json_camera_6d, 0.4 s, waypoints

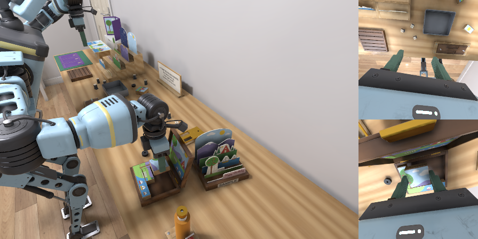R -66 139 715, 4 81 58, 39 53 -76, 54. L -495 -407 1131, 4 81 59, 38 53 -75, 74. Base. Camera 605, -4 -81 -59
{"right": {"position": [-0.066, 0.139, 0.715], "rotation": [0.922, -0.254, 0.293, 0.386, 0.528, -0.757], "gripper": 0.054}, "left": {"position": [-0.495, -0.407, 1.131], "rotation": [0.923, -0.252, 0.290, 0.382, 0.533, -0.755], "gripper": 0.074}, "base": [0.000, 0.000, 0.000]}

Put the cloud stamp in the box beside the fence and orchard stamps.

{"right": {"position": [-0.065, 0.151, 0.726], "rotation": [0.921, -0.254, 0.294, 0.387, 0.528, -0.756], "gripper": 0.044}, "left": {"position": [-0.495, -0.407, 1.131], "rotation": [0.923, -0.251, 0.290, 0.382, 0.533, -0.755], "gripper": 0.074}, "base": [0.000, 0.000, 0.000]}
